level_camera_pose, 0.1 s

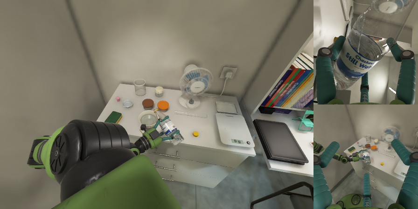R 308 213 80, -49 7 87, 79 -37 48, 102. L 73 555 404, 80 0 59, -39 -76 52, 85. Camera 663, 0 71 71, 100 0 0
R577553270451507587579463548102 L518639351580500559461424552085

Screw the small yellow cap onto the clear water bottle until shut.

R577563273450506587577456547102 L524638346585500552474413543080
